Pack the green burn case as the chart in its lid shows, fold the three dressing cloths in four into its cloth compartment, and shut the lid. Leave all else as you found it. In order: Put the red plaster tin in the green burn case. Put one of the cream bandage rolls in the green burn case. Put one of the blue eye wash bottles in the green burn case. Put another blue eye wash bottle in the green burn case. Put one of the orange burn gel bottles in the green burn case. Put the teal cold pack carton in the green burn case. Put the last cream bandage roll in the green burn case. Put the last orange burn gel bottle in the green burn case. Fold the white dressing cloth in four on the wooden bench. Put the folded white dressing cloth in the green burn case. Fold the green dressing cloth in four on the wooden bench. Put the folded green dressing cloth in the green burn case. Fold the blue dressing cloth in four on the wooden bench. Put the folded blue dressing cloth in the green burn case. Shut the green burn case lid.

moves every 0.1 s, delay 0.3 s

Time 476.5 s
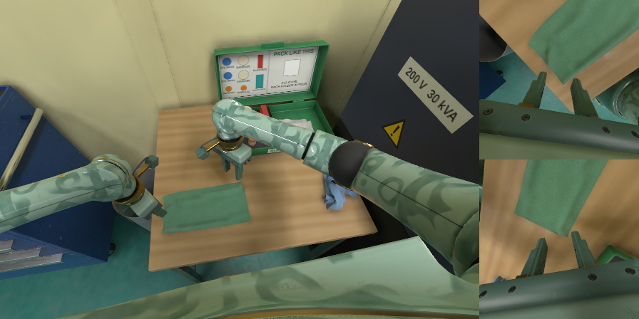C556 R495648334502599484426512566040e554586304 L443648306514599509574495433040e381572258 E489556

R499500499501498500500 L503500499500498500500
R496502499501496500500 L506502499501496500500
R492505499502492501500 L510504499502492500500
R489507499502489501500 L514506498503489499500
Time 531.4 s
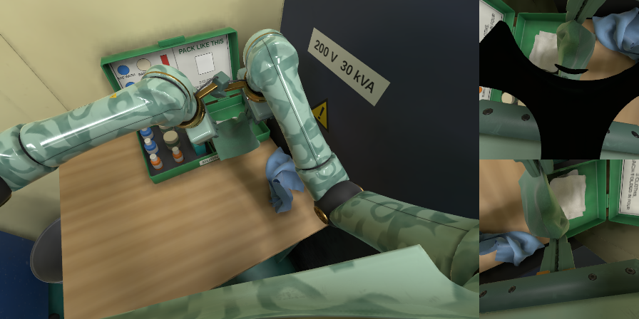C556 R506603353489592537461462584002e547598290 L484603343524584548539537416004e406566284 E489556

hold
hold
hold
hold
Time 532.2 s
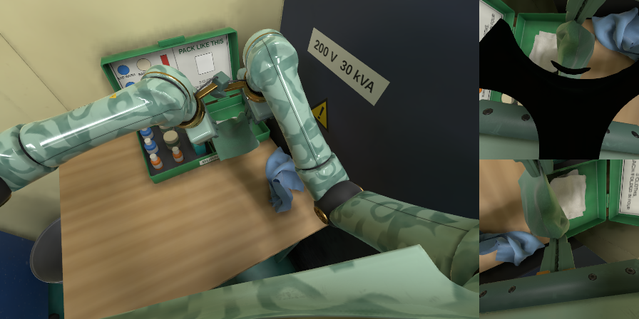C556 R506602353489592537461462584002e547598290 L484603343524584548539537416004e406566284 E489556

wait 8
R499499501 L499499502
R498499504499500500500 L498499504
R496499508498500499500 L495499508
R494499511498500499500 L493499511
R492499513497500499500 L491499515
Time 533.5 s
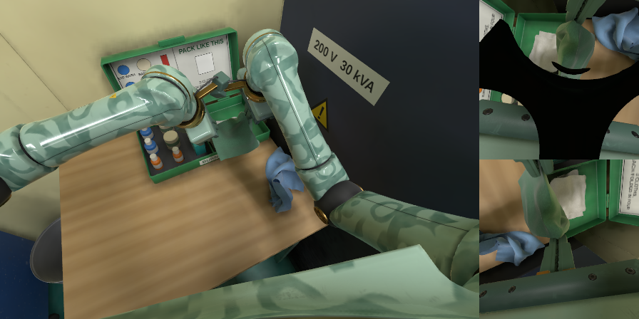C556 R505602353489592536461462584002e547597291 L484602343524584548539537416004e406565284 E489556

R491498515497500498500 L490499516
R491498516497500498500 L490499517
R491498517497500498500 L490499518
R491499517496500499500 L490498518
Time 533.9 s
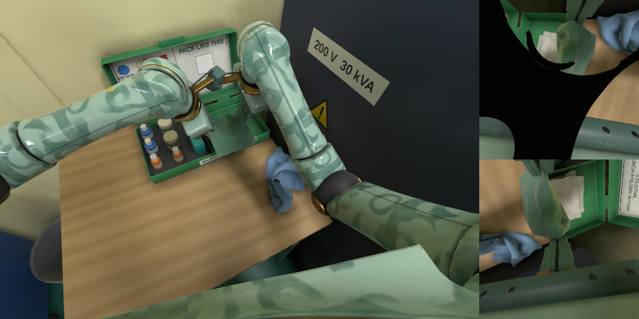C556 R503602357490594533460466585002e545594294 L481602348524584548539537416004e406565284 E489556

R491498517496500499500 L490498518
R491498516497500499500 L490499517
R491498516497500499500 L491499517
R492499516498500499500 L492500516501500500500
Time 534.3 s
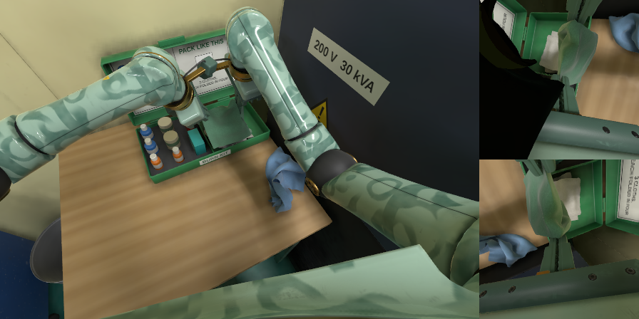C556 R499602365493596528459472587002e542586301 L477602355524584548539537416004e407564285 E489556

R493500516 L493501516502500501500
R494502516501502500500 L494503516
R495504516503503501500 L496505515502499501500
R497505515505503503500 L498506514503499501500
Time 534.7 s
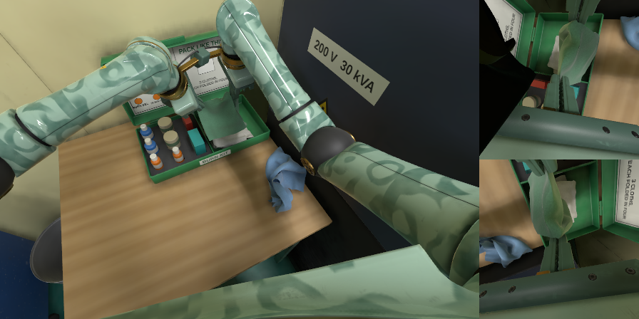C556 R496602372495597523459477588002e539578307 L473602363524584548539537416004e408563286 E489556

R499507514506504503500 L499507514504500502500
R500507515506504503500 L500507513504500502500
R499508515506504503500 L499507513503500501500
R498507515507504503500 L498507514503500501500
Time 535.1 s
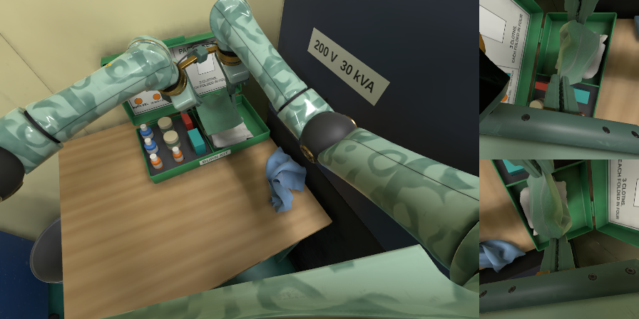C556 R494604379494596527463472589002e539573309 L471605370522583552539541418004e412564287 E489556

R498507514507504503500 L499507514503500501500
R499507514507504503500 L499507514504500502500
R499507514506504504500 L499506514504500502500
R499507514506504504500 L499506514504500501500
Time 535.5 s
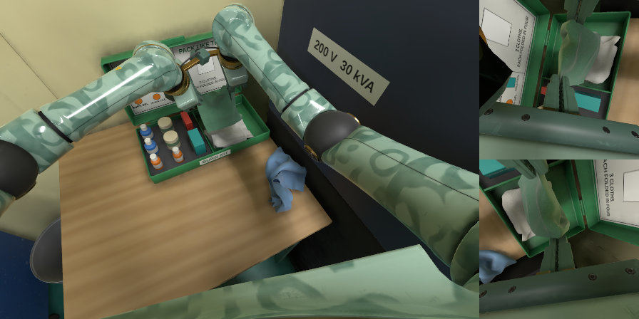C556 R493607385493593535469465588002e540573310 L471607375521581555538545419004e415564288 E489556

R499507514506504503500 L499506513503500501500
R499506513506504502500 L498506512503500501500
R499504511506503502500 L499505510503500501500
R500503507504502502500 L499503507
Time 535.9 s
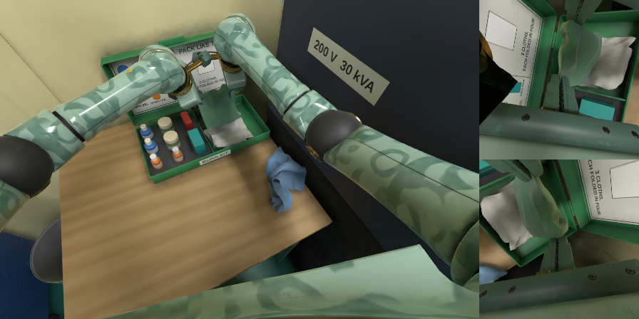C556 R493610391491590543476456586002e540573310 L470611382520579558537549421004e419565289 E489556

R500503504502502501500 L500501504501500501500
R500501502501501501500 L500500502
hold
hold
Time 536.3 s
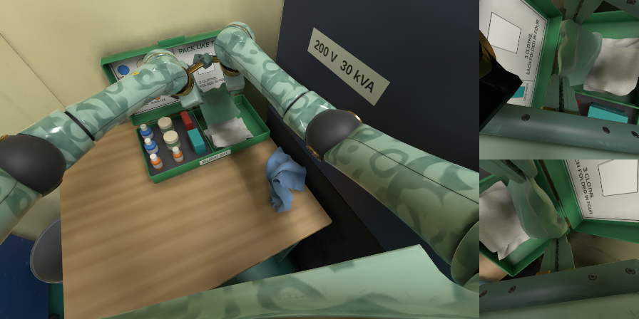C556 R492613396490586550481449584002e540573310 L470613386519577561536552423004e423565290 E489556

hold
hold
hold
R500499499 L501499499
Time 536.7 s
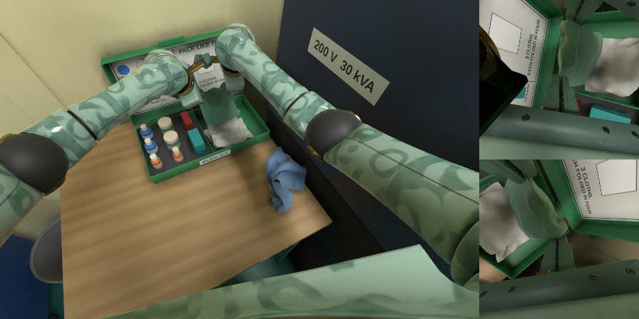C556 R492613397490585551482448583002e540572310 L470613387518577561536553423004e424565290 E489556

hold
hold
hold
hold
hold
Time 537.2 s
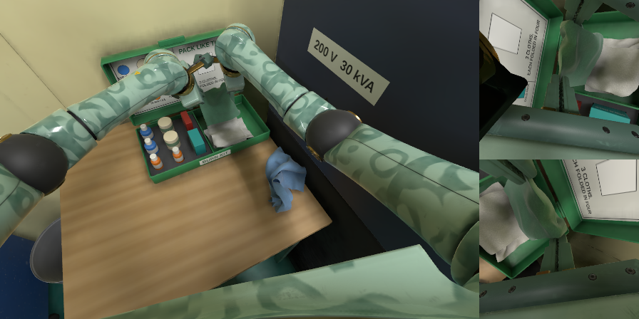C556 R492613396490585551482448583002e540573310 L470613387518577561536553423004e424565290 E489556

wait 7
Re496503497
Re493505495
hold
R500499499e495503497
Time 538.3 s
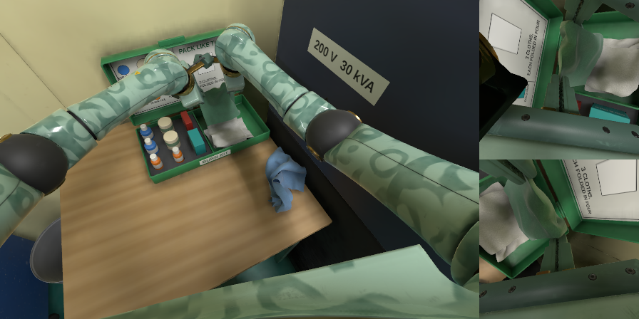C556 R492613396490585551482448583002e540573310 L470613387518577561536553423004e424565290 E489556

hold
hold
hold
hold
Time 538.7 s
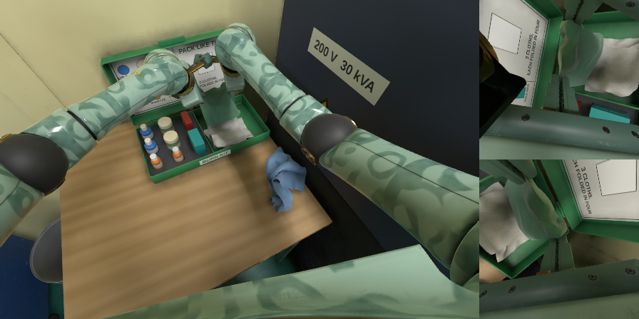C556 R492613396490585551482448584002e538574309 L470613387518577561536553423004e424565290 E489556

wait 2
R500500501 L500500501
R499501502501501501500 L499501502501500500500
R498502504 L498502504
R497503505502502502500 L497503505502500501500
R496504507503503503500 L497504507502501502500
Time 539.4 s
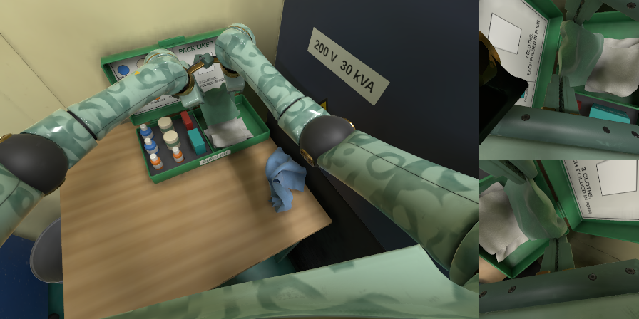C556 R492613397490585551482448583002e537574309 L470613387518577561536553423004e424565290 E489556

R496505508503503503500 L497505508502501502500
R497505508502502503500 L497505507502501501500
R497505506502502503500 L496506506
R498507504 L498507504501500500500
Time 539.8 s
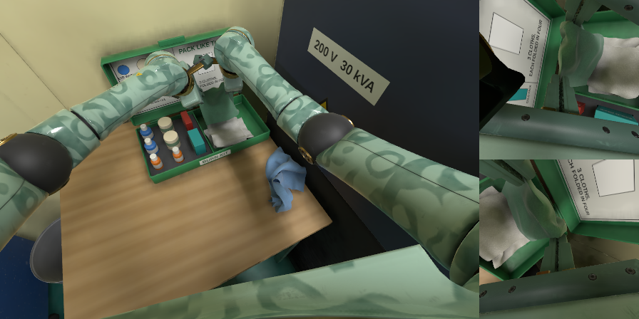C556 R491615399489584554486445583002e537573309 L469615389518576563535555424004e426565291 E489556

R499507503501501501500 L500508502
R500507500 L500508499
R501507497500500500500 L501507496
R502506495499499498500 L503505494499500500500
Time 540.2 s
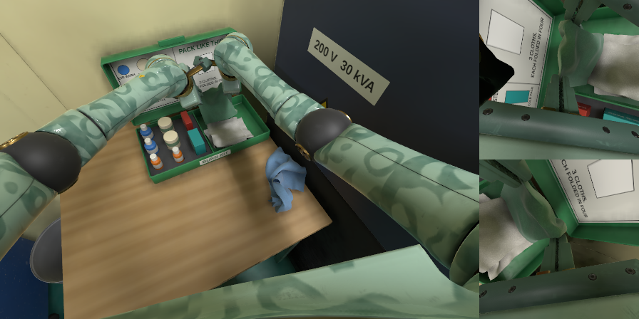C556 R490617402488582556490443581002e535571310 L468618392518575564534556425004e429565291 E489556

R503505493499498497500 L503505492499499499500
R504504491498497497500 L504503490498499499500
R506503489497497497500 L504503489498499499500
R506502489497497496500 L506502489498499499500
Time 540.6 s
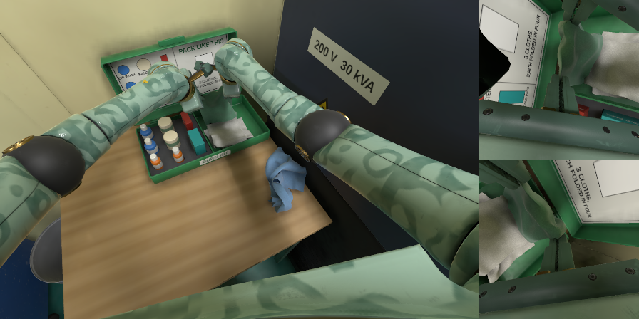C556 R490620401488582556490443582002e535571309 L468621391517575564534556425004e429567291 E489556

R505504488497497496500 L506503489498499498500
R505504489497496496500 L505504489497499498500
R505505489497497496500 L504504490
R505505490498497496500 L505505490498500499500
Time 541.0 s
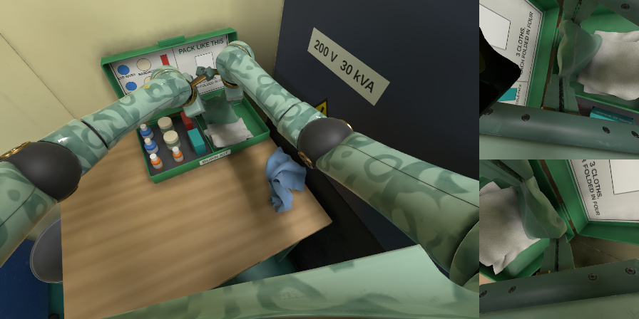C556 R492622397490585552483447583002e537575308 L470622387517576562536554424004e427569289 E489556

R505505490498497496500 L505506490498499499500
R505506491497497496500 L504506491498499499500
R503504493498498497500 L503504493
R502503494498499498500 L502503495499500499500
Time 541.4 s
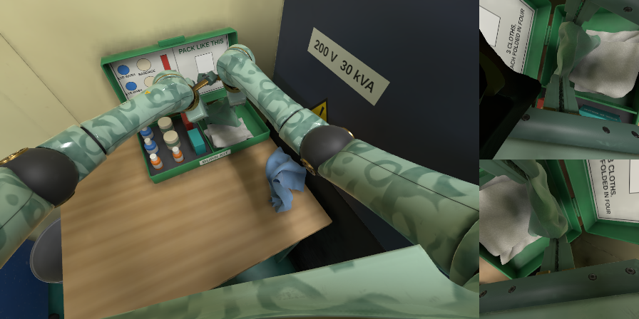C556 R495625392493587548476451584002e539579306 L472625382519578560538550422004e425571288 E489556

R501502496499499499500 L502502496
hold
R501500499
hold
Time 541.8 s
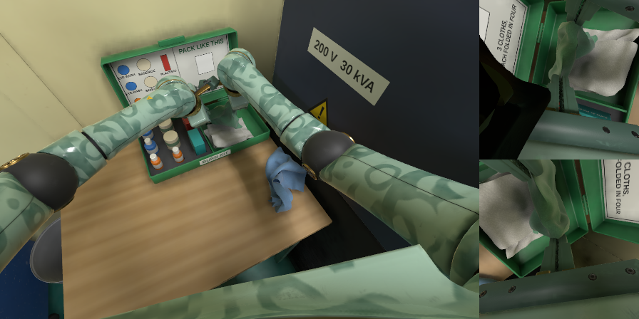C556 R496626390495589546472455585002e539580305 L473626380519579559539549422004e424572287 E489556

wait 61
R500498499 L500498499
R500496497499499500500 L500496497
R500493496499498500500 L500492496499500500500
R501490495498497499500 L500490494
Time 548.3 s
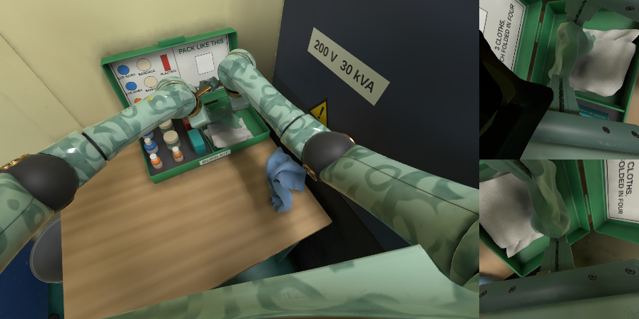C556 R496627389495589545471455585002e540581305 L474627379519579558539548422004e424573287 E489556

R501488493498497499500 L501488494499501500500
R501486492498497499500 L501487493498501500500e491493501
R500486492498496499500 L501486492e491492501
R501486492497496499500 L501486491498501499500
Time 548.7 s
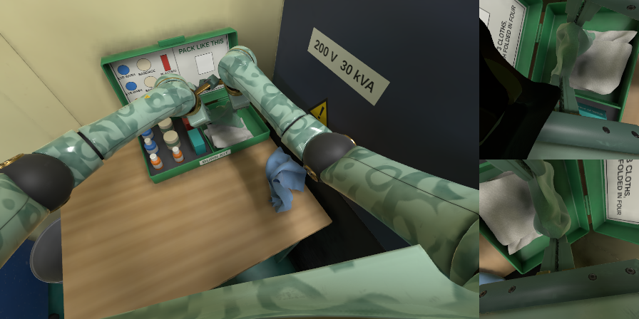C556 R496624388494590544469457585002e540581305 L474624378519579558540547421004e423572287 E489556

R501487491497497499500 L501487491
R501488490498497500500 L501488491
R502492490498498499500 L502491490499500500500
R504496488498499499500 L503495489498500500500
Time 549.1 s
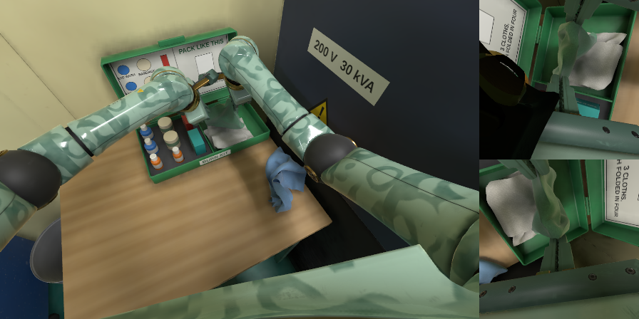C556 R496619385493591541464460584002e541582305 L474619375520581556539546420004e419570287 E489556

R505499487499499499500 L505499487
R506502486499500499500 L506501486499501499500
R506503485 L505502485499500499500
R505503485499500499500 L505503485498500499500
